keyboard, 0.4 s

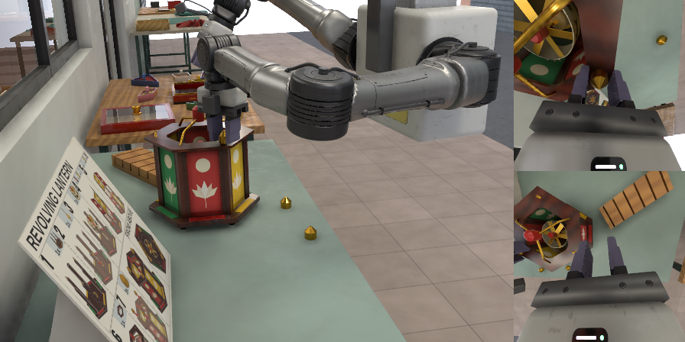R -148 228 1413, -50 85 -16, -30 0 95, 27. L -81 342 1159, 1 100 0, 83 -1 -55, 33. Base. Camera 548, -1 35 94, 100 3 0

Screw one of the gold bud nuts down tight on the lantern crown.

L> q50
